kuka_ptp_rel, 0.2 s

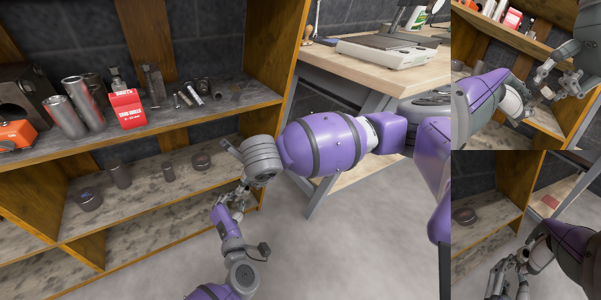R joints 98 72 -82 133 -137 92 -33, 446 -292 638, 19 27 -95, 21 -95 -23, 33, tips 15 14 124, 15 80 126, 6 43 73, -10 40 65. L joints 61 -6 -85 71 -72 -56 162, 460 -267 585, 48 -81 -33, -86 -37 -35, 13, tips 16 -26 125, 25 -54 125, 7 -54 125, -11 -44 55. Torso joints 199. Head -36 42. Camera 215 -49 1083, 60 -44 -67, -59 -81 0

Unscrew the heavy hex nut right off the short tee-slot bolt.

R: PTP_REL {A1 0.04, A2 -0.30, A3 0.18, A4 -0.27, A5 0.57, A6 0.49, A7 0.75}
R: GRIP(32.8)
L: GRIP(0.2)
